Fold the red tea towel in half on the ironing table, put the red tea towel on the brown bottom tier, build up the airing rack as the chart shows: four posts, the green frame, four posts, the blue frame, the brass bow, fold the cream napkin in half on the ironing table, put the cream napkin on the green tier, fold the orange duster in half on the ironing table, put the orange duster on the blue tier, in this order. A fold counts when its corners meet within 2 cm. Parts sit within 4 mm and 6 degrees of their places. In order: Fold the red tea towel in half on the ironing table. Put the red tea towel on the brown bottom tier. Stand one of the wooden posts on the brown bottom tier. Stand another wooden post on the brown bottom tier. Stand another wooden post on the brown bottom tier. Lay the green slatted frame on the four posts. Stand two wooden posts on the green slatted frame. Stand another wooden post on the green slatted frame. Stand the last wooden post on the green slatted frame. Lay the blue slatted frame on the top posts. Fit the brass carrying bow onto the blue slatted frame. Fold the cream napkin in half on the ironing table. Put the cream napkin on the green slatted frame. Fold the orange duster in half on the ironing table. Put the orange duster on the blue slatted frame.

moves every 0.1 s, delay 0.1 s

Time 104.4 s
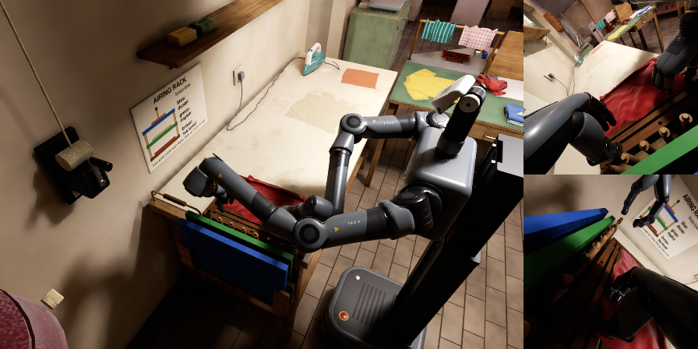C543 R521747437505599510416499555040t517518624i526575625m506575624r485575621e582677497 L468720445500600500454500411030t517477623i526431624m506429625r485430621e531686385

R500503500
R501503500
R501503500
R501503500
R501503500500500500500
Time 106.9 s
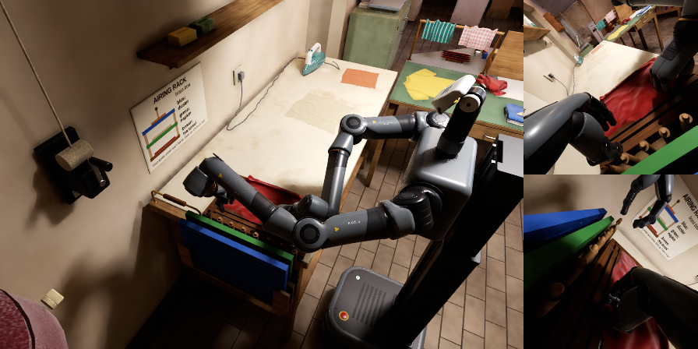C543 R517748439504599510416498555006t516534624i524557625m506557625r487557621e582678497 L468720445500600500454500411030t517477623i526431624m506429625r485430621e531686386

R498503502t501506500i499494500m500495500r500495500
Rt501506500i499494499m500495500r500495500
R499503501t501508500m500495500r500495500
Rt501507498m500499499
Rt502519493i499488495m500495497
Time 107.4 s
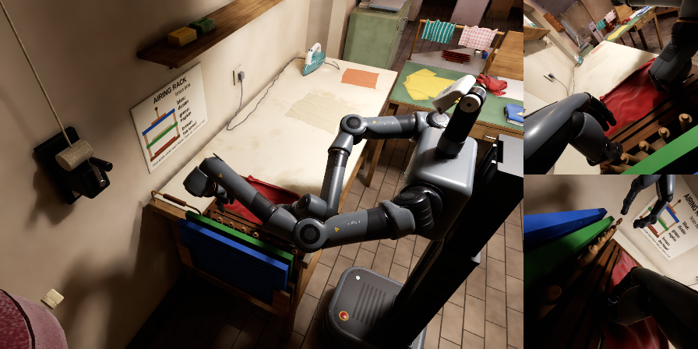C543 R516748440504599510416498555000t516537625i524552625m506550625r487549621e583678497 L468720445500600500454500411030t517477623i526431624m506429625r485430621e531686385

Rt504530487i499482492m500491495
R499503502t505535484i498480491m500489495
hold
hold
hold
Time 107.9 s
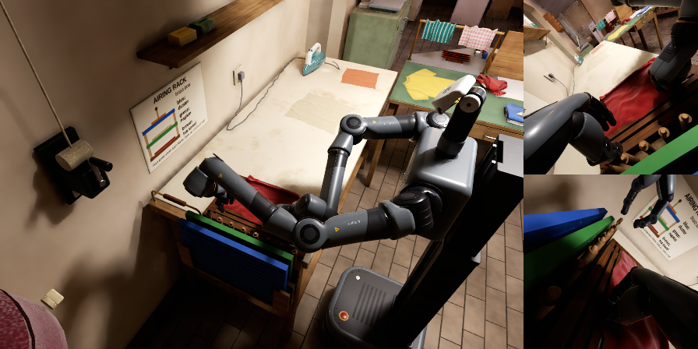C543 R516748440504599510416498555000t515538625i524550625m506549625r487547621e583678497 L468720445500600500454500411030t517477623i526431624m506429625r485430621e531686385

R500502501
R500500501
R500497501
R501493501
R501490502
R502489503
R502490504t504528489i499485494m500492496
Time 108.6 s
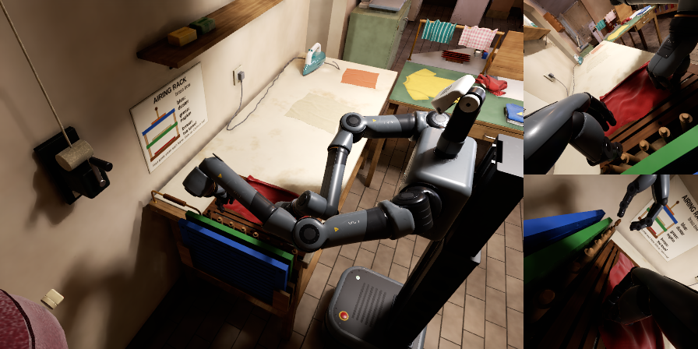C543 R516745441504599510416498555000t515538625i524550625m506550625r487547621e583677498 L468720445500600500454500411030t517477623i526431624m506429625r485430621e531686386

R502491505t503520493i499489496m500494497
R503491506t503519493i499490496
R503492508
R503494509
R503496509
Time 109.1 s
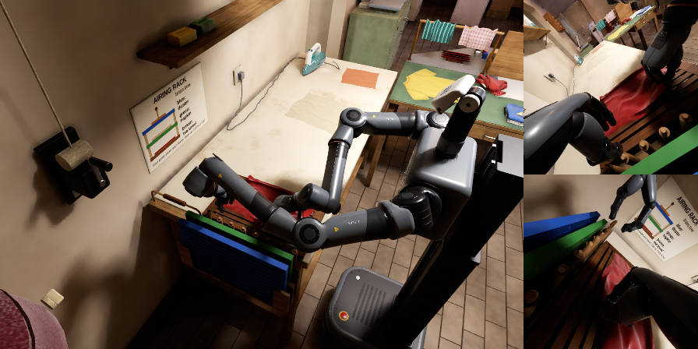C543 R518740444504599510416498555000t515538625i524550625m506550625r487547621e583674502 L468720445500600500454500411030t517477623i526431624m506429625r485430621e531686386

R503497507t503520494
R502497505
R501498503
hold
R500500501m500494497
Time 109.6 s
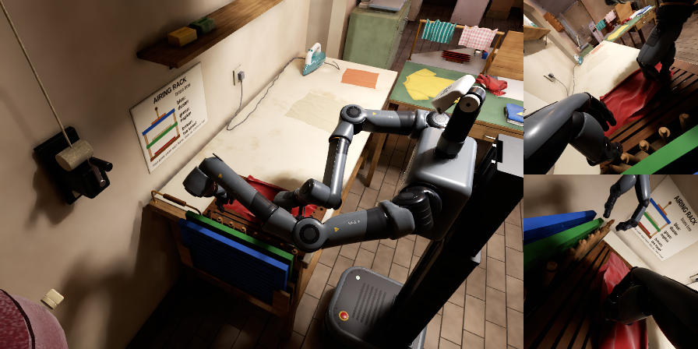C543 R519739447504599510416498555000t515539625i524551625m506550625r487547621e584674506 L468720445500600500454500411030t517477623i526431624m506429625r485430621e531686386

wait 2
R501498504499496500500e501495508 L503499497
R501496509498492501500e504494519 L505499493499501500500
R501495514496489501500e506494528 L509499490
R501495516495487501500 L513499489499500500500
R502494517495486501500 L516499489499500500500
